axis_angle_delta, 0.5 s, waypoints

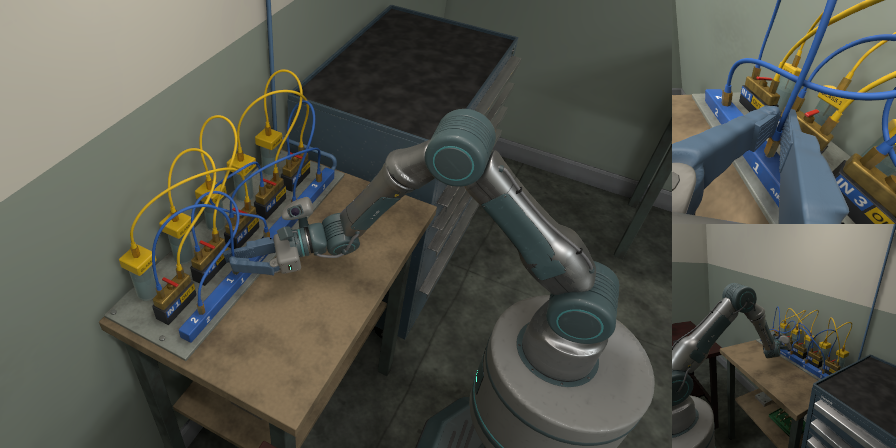R 740 177 90, 79 60 -14, 61 -79 8, 7. Base. Camera 175 866 1051, 30 -65 -70, -90 -44 3

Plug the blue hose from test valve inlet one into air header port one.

position: -0.1 0.0 -2.9; rotation: -0.47 0.88 0.04 2.0; gripper: 0.0
base: 0.0 0.0 0.0
